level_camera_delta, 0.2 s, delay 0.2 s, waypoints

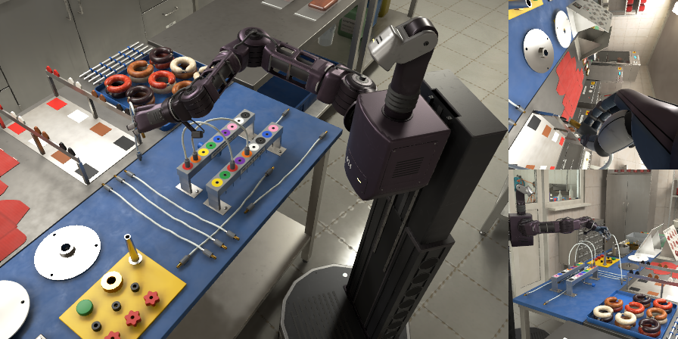R -299 780 884, -51 65 57, -80 -12 -59, 11, tips 12 28 104, 20 50 105, 5 52 105, -8 36 47, -18 35 43. Base. Camera 1077, 0 73 68, 100 0 0

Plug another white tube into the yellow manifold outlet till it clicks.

R505481485508488508489t502516494i498490496m500494497r500499501l501499501 B500500500
